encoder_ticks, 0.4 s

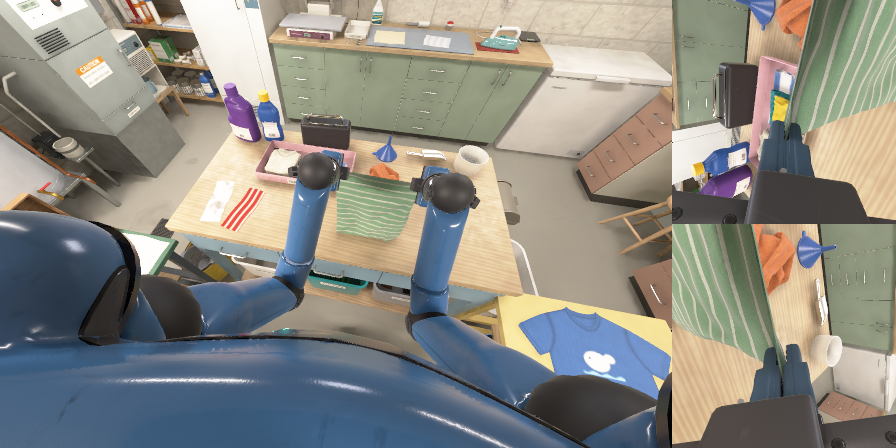R joints -13 18 132 -7 -104 -82, 569 -130 371, 72 4 -69, 69 -1 72, 6. L joints -16 18 131 -9 -102 -82, 574 111 369, 73 -5 -68, -68 1 -73, 2. Torso joints 840. Base. Camera 97 15 851, 52 11 -85, 21 -98 0
1899,2249,3552,1964,868,1114,6,1870,2253,3534,1950,887,1117,2,840,0,0,2048

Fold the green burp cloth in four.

1915,2278,3459,1981,900,1114,0,1891,2285,3439,1973,919,1118,0,840,0,0,2048
